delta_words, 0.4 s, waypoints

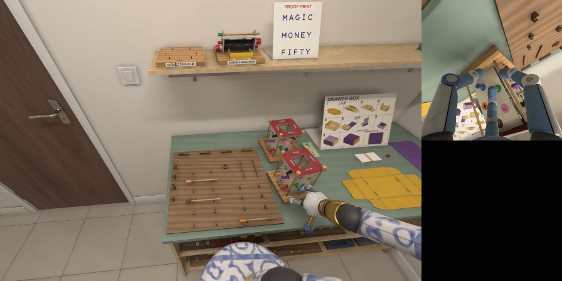R 364 685 383, -12 74 66, -49 -62 61, 34, tips 0 -24 147, 20 12 147, -23 14 148. Base. Head -2 43. Camera 1563, 0 68 73, 100 0 0

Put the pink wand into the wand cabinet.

R left 46 down 1 near 10 tipnear 5 cw 3 tipleft 17 open 4t500498500i503501500m500499499 B500500500 E500500
